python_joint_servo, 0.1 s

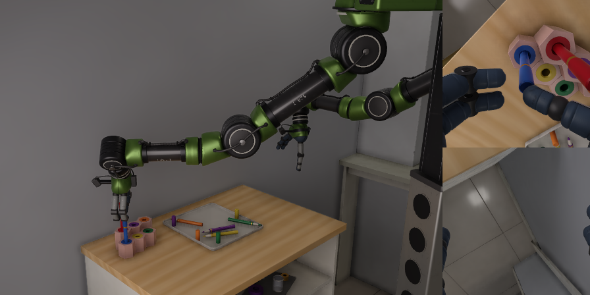R joints -30 48 43 15 -110 23, 639 129 151, 28 15 -95, 95 10 30, 126, tips 0 -75 146, 12 73 147, -12 73 147. L joints 75 46 42 40 -92 85, 311 814 132, 1 0 -100, 94 -34 0, 15, tips 0 14 125, 12 -17 130, -12 -17 131. Torso joints 711. Base. Camera -1053 939 781, 91 -28 -31, -30 -96 1
right.servo_j([-0.523, 0.843, 0.755, 0.258, -1.920, 0.406])
right.gripper.move(0.126)
right.move_thumb(0.000, -0.075, 0.146)
right.move_index(0.012, 0.073, 0.147)
right.move_middle(-0.012, 0.073, 0.147)
left.servo_j([1.315, 0.805, 0.742, 0.702, -1.610, 1.478])
left.gripper.move(0.015)
left.move_thumb(0.000, 0.014, 0.125)
left.move_index(0.012, -0.017, 0.130)
left.move_middle(-0.012, -0.017, 0.131)
torso.move(0.711)
base.move(0.000, 0.000, 0.000)

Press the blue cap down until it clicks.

right.servo_j([-0.526, 0.853, 0.738, 0.257, -1.914, 0.408])
left.servo_j([1.314, 0.818, 0.676, 0.693, -1.575, 1.451])
left.gripper.move(0.021)
left.move_thumb(0.000, 0.021, 0.131)
torso.move(0.710)
base.move(0.000, 0.000, 0.001)
